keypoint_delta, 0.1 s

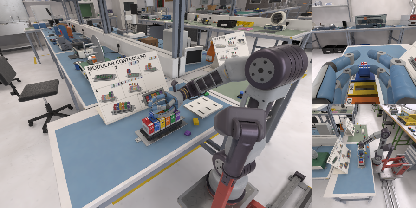R -24 396 555, -82 10 -57, -57 1 82, 13, tips 18 -14 147, 18 15 146, -18 18 147, -18 -18 147. Base. Camera 520, -2 55 83, 100 4 0

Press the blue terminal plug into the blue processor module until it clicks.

R499503499498500504503500497t500500500m500468484r500533483 B500500500
